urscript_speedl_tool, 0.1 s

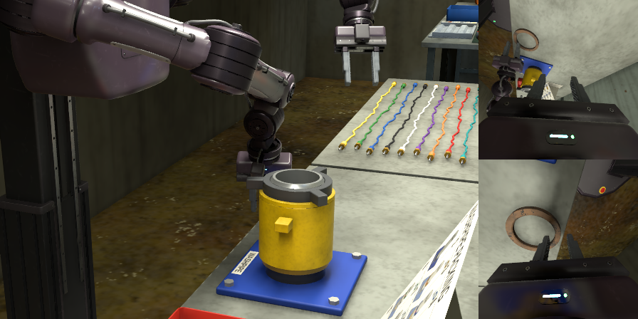R 52 540 1399, 2 97 25, -100 0 9, 34. L 269 298 1539, 0 82 -57, 100 0 -1, 50. Camera 583, 0 30 95, 100 0 0

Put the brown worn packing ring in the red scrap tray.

speedl(in_tool([0.024, -0.003, 0.071, 0.00, 0.00, 0.00]), a=5) # right
rq_move(176) # right
speedl(in_tool([0.000, 0.000, 0.000, 0.00, 0.00, 0.00]), a=5) # left
rq_move(140) # left
